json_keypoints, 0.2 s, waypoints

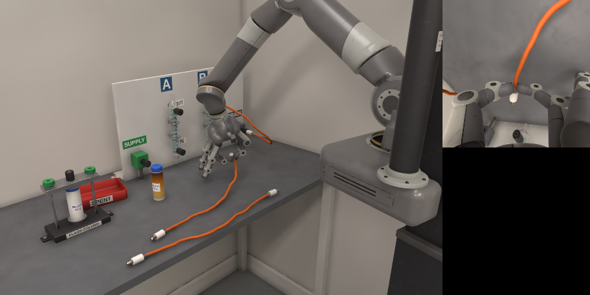R 615 118 59, 5 -33 -94, 24 92 -30, 3, tips 0 -17 158, 30 118 163, 0 10 161, -30 114 165. Base. Camera -454 780 581, 81 -47 -35, -50 -86 -2
{"arm": {"points": [608.6, 157.3, 172.5, 612.4, 107.7, 62.7, 617.8, 128.8, 55.7], "thumb": [0.0, -16.5, 157.9], "index": [30.3, 117.5, 163.1], "middle": [0.0, 9.7, 161.4], "ring": [-30.3, 114.4, 165.2]}, "base": [0.0, 0.0, 0.000]}

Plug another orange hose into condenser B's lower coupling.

{"arm": {"points": [628.9, 158.1, 180.4, 642.6, 103.2, 74.1, 643.2, 121.7, 66.5], "thumb": [0.0, -12.4, 155.9], "index": [30.3, 117.5, 162.1], "middle": [0.0, 2.6, 157.4], "ring": [-30.3, 116.2, 163.9]}, "base": [0.1, 0.0, 0.000]}
